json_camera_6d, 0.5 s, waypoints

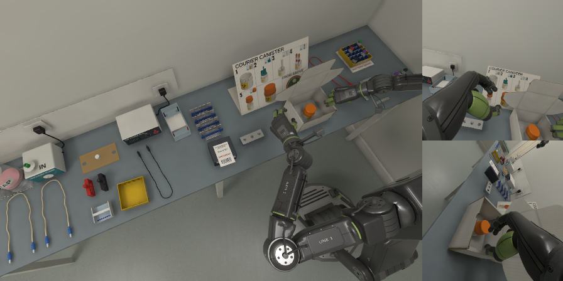R 596 -185 1156, -7 7 100, -98 18 -8, 30, tips 15 25 124, 23 70 125, 6 70 125, -10 41 66, -21 39 59. L 303 -96 927, 44 -39 81, 74 66 -8, 33, tips 15 -22 124, 24 -70 126, 7 -70 126, -10 -40 66, -21 -39 60. Base. Camera 1183, -4 -38 -93
{"right": {"position": [0.596, -0.185, 1.156], "rotation": [0.188, 0.981, -0.055, -0.980, 0.183, -0.079], "gripper": 0.030, "thumb": [0.015, 0.025, 0.124], "index": [0.023, 0.070, 0.125], "middle": [0.006, 0.070, 0.125], "ring": [-0.010, 0.041, 0.066], "little": [-0.021, 0.039, 0.059]}, "left": {"position": [0.303, -0.096, 0.927], "rotation": [0.507, -0.637, -0.581, 0.744, 0.663, -0.079], "gripper": 0.033, "thumb": [0.015, -0.022, 0.124], "index": [0.024, -0.070, 0.126], "middle": [0.007, -0.070, 0.126], "ring": [-0.010, -0.040, 0.066], "little": [-0.021, -0.039, 0.060]}, "base": [0.000, 0.000, 0.000]}

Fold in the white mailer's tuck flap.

{"right": {"position": [0.623, -0.184, 1.171], "rotation": [0.172, 0.978, 0.117, -0.975, 0.186, -0.122], "gripper": 0.030, "thumb": [0.015, 0.024, 0.124], "index": [0.024, 0.069, 0.125], "middle": [0.006, 0.070, 0.126], "ring": [-0.010, 0.040, 0.066], "little": [-0.021, 0.039, 0.060]}, "left": {"position": [0.391, -0.251, 0.954], "rotation": [0.830, -0.502, -0.245, 0.546, 0.821, 0.169], "gripper": 0.029, "thumb": [0.015, -0.024, 0.124], "index": [0.023, -0.068, 0.125], "middle": [0.007, -0.069, 0.126], "ring": [-0.010, -0.040, 0.067], "little": [-0.021, -0.039, 0.060]}, "base": [0.000, 0.000, 0.000]}
